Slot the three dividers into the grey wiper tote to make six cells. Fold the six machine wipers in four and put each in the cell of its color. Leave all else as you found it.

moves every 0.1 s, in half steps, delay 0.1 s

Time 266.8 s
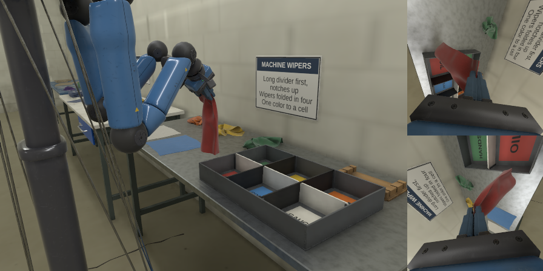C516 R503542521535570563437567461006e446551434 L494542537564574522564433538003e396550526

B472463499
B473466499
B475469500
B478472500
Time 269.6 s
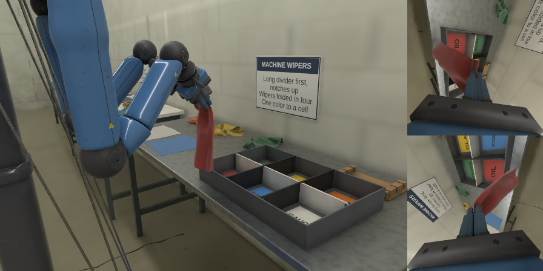C516 R500542488535570563437567461006e442551400 L491542504564574522564433538003e392550492

hold
hold
hold
hold
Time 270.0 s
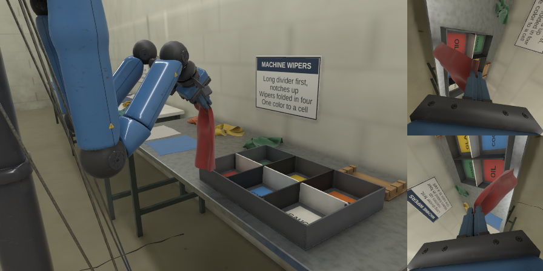C516 R500542488535570563437567461006e442551400 L491542504564574522564433538003e392550492

hold
hold
hold
hold
R501504502 L500506503
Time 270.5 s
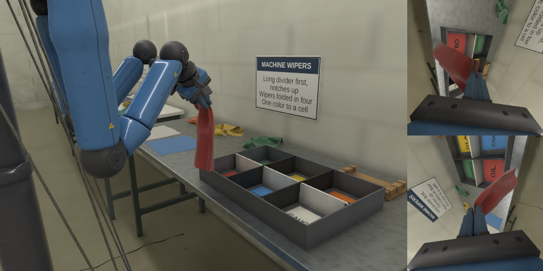C516 R500542488535570563437567461006e442551400 L491542504564574522564433538003e392550492

R503512503498502501500 L500512503498500501500
R503518503496504501500 L499520506497500503500
R504524505494504502500 L501526507495500504500
R509530508493504503500 L506532508495500504500
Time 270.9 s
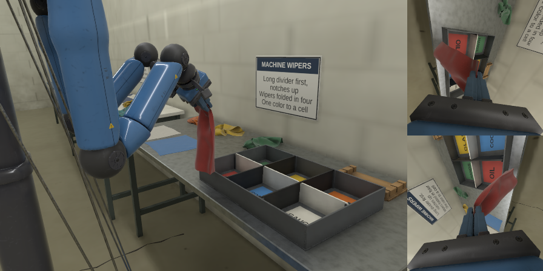C516 R500546489535572560435565460006e442551400 L491546504563575520565435539003e391551493

R512532511493504503500 L510534510497500505500
R516534513494502505500 L516534513495500507500
R521532514495500507500 L520532515495500507500
R525528515495500507500 L524528517497500505500
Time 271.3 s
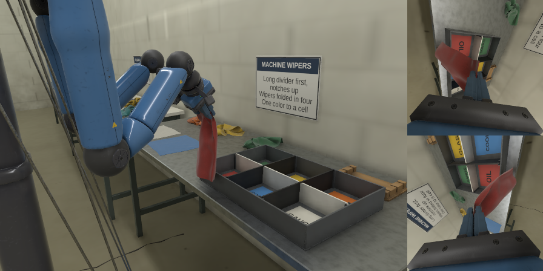C516 R504554491533576556432560458006e444551403 L494553507559579517568440541003e392550493

R527526517495500507500 L525526518497500505500
R527526517496500508500 L527526517495500507500
R527526517498500507500 L528526519496500508500
R529524517497500505500 L528524519496500508500
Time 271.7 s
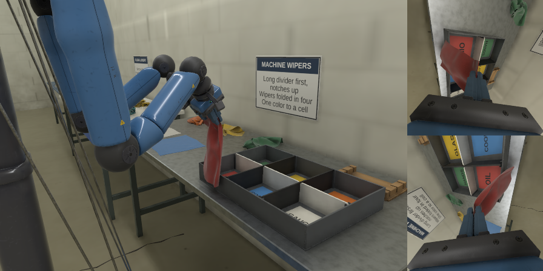C516 R510560495529579554429555457006e448550408 L500560511555582515571445543003e398550494

R529524517497500505500 L527524517497500505500
R529524517497500505500 L528524519497500505500
R529524517497502505500 L528524519497500505500
R529524517495500507500 L528524519497500505500
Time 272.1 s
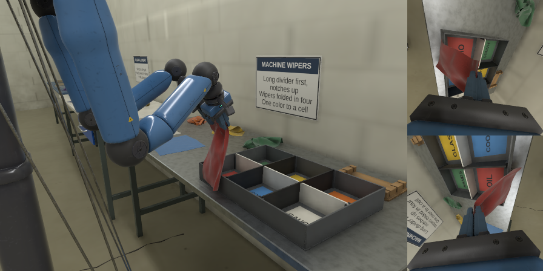C516 R516565499525582552426551456006e453549414 L507565515551585512574449544003e405549496

R528524519495500507500 L528524519497500505500
R528524516497500505500 L528524519495500507500
R528526516497500505500 L528524519497500505500
R527526517497500505500 L527526517497498505500
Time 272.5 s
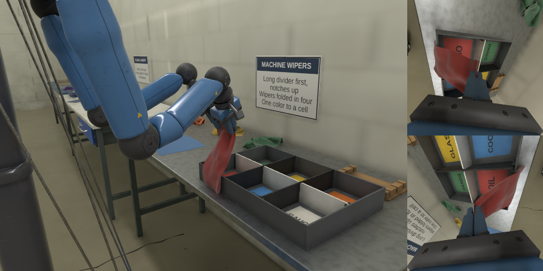C516 R523571503521584549424546454006e459547419 L513571519547588510576454546003e412547498

R525528515497500505500 L525528515497498505500
R524530514497500505500 L525528515497500505500
R525528515497500505500 L523530515497500505500
R525530515497500505500 L523530515497500505500
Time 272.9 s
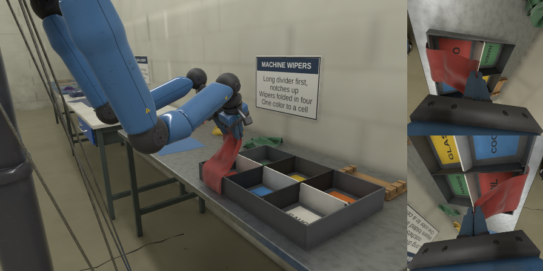C516 R528578507517586547422541453006e464545423 L519578523543590508578459547003e418544500

R524532514497500505500 L523532515497500505500
R521532514497500505500 L521532514497500505500
R520532512497500505500 L520532512497500505500
R520534512497500505500 L520534512497500505500
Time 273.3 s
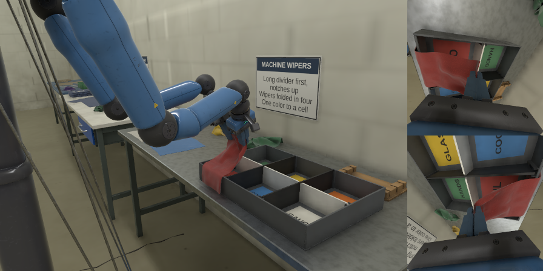C516 R533585510513588545421537451006e469542428 L524585526539592505580463548003e424542503

R519534510497500505500 L519536513497500505500
R518536509497502505500 L517536512497500505500
R516536510497502505500 L516536510497500505500
R515532509495500504500 L513530507498500504500
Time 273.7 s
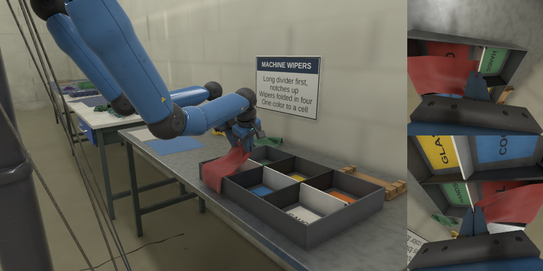C516 R537593513510590542419532451006e474539432 L528593528535594503581468549003e430538505

R512526506497500503500 L511524507498500504500
R508518504500500503500 L507518505498500504500
R505512503 L505512503
R501504502498500501500 L501506502
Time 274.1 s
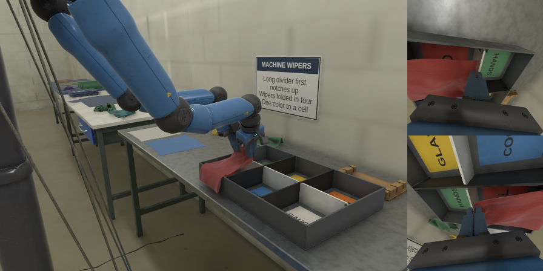C516 R540598514508591541418530451006e478536434 L530598529533594501582471549003e434536506

hold
hold
hold
R500500500
